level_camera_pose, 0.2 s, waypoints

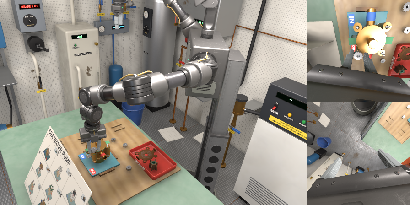R -196 365 1560, 0 100 0, -9 0 -100, 110. L -227 778 859, 0 100 0, 92 0 39, 30. Base. Camera 909, 3 51 86, 100 -7 0
R451591640500600500491500400110 L443694465500600500592500539030 B500500500

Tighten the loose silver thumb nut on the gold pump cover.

R451592640 L443695465500600500557500582030
